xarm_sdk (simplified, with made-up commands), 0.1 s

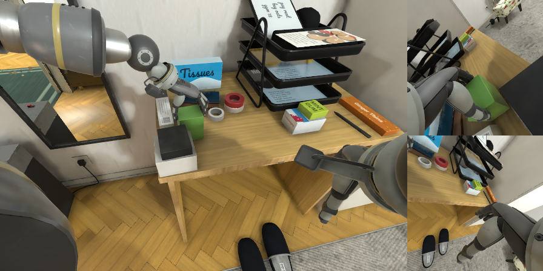R 577 -44 896, 0 0 -100, 100 0 0, 81, tips 13 -10 103, 18 89 104, 3 90 105, -11 90 102, -24 88 86. L 677 303 822, -2 2 -100, -76 65 3, 68, tips 13 1 104, 18 -79 106, 3 -81 105, -11 -79 102, -24 -77 91. Camera 353 44 1155, 59 38 -71, 55 -84 0
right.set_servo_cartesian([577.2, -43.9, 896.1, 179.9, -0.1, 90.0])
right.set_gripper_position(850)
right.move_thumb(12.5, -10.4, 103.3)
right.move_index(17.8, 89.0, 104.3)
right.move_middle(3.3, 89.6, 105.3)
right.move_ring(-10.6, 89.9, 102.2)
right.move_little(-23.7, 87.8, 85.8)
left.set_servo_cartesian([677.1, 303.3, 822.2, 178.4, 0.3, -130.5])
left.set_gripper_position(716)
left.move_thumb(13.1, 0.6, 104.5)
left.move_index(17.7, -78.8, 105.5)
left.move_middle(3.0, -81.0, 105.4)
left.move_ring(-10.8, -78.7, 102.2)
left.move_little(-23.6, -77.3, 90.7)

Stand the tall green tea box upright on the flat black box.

right.set_servo_cartesian([577.2, -43.7, 895.9, 179.9, -0.1, 90.0])
left.set_servo_cartesian([677.1, 303.3, 823.3, 178.4, 0.3, -130.5])
left.set_gripper_position(538)
left.move_thumb(12.2, -11.0, 105.2)
left.move_index(17.7, -71.7, 106.0)
left.move_middle(3.0, -78.4, 105.4)
left.move_ring(-10.8, -77.0, 102.3)
left.move_little(-23.6, -77.2, 90.7)
